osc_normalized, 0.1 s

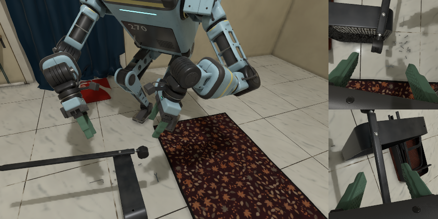R 648 44 440, 22 60 -77, 64 51 57, 60. L 546 231 469, 23 -34 -91, -82 -57 0, 80. Camera 971 428 886, -75 -29 -60, -40 92 5

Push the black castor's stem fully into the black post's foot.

done
